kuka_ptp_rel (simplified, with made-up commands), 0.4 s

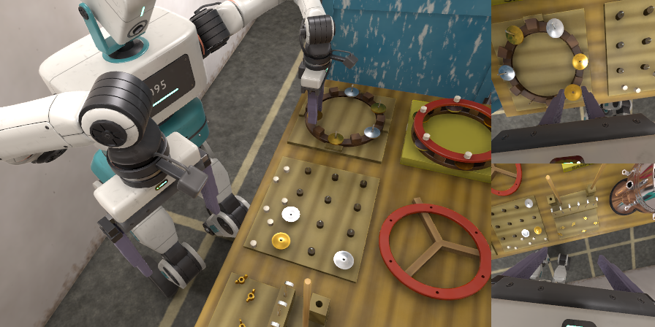R joints 140 29 -118 76 -49 101 -140, 470 -200 318, 0 0 -100, 0 -100 0, 128. L joints 127 87 -120 131 -84 93 -115, 318 354 77, 1 -1 -100, 37 -93 1, 43. Torso joints 245. Base. Camera 782 -298 820, -50 41 -76, 72 69 -11

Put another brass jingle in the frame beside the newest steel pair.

L: PTP_REL {A1 0.35, A2 18.21, A3 7.18, A4 -0.70, A5 -4.30, A6 12.04, A7 -16.55}
L: GRIP(39.5)
